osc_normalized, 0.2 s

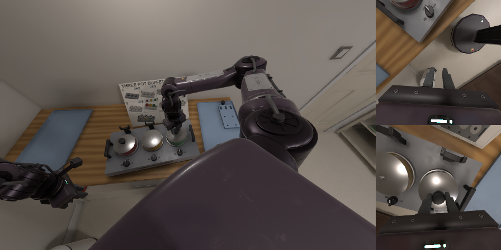R 425 -275 156, 1 0 -100, -15 -99 0, 33. L 438 193 217, 0 0 -100, -100 -7 0, 20. Base. Head -45 55. Camera 107 -51 760, 40 -40 -82, -71 -71 0

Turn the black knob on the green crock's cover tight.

[0.000, 0.000, 0.000, 0.000, 0.000, 0.000, 0.22, 0.000, 0.000, 0.000, 0.000, 0.000, 0.000, 0.64, 0.000, 0.000, 0.000, 0.000, 0.000]
